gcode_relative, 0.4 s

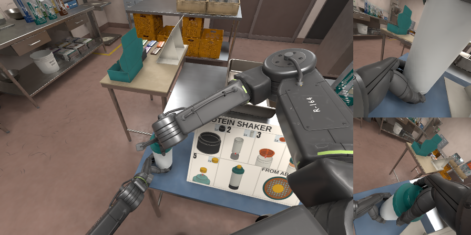R 447 -72 190, -1 1 -100, 100 -2 -1, 81, tips 13 -8 104, 18 88 105, 3 84 105, -11 81 102, -23 81 89. L 446 -72 34, 15 -85 -50, -99 -17 0, 65, tips 13 -1 104, 18 -78 106, 4 -79 105, -10 -77 102, -23 -76 91. Base. Camera 126 -26 664, 64 -22 -73, -32 -95 0

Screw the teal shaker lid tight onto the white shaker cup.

T1 G91 G1 X2.4 Y-3.6 Z-1.5 A-0.3 B-0.6 C-45.5 S66.0
T1 M100 (thumb) 0.8 -1.6 0.0
T1 M100 (index) -0.3 -1.2 -0.4
T1 M100 (middle) 0.2 -1.2 -0.2
T2 G91 G1 X0.0 Y0.7 Z0.1 A0.0 B0.0 C0.0 S50.3
